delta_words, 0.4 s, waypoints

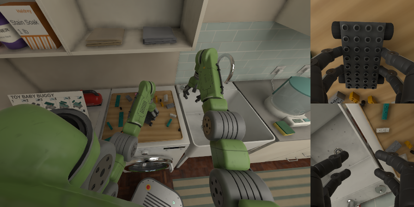R 228 516 479, 0 100 0, -90 0 43, 44, tips 18 -30 146, 18 30 146, -18 30 146, -18 -30 146. L -43 671 450, 1 100 -1, -89 1 46, 57, tips 18 36 146, 18 -37 146, -18 -37 146, -18 36 146. Base. Camera 742, 0 77 64, 100 0 0

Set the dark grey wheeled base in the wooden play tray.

R away 1 open 1t500500500i500501500m500501500r500499500 L left 47 down 24 away 47 cw 27 close 15t500469490i500545482m500545482r500456483 B500500500
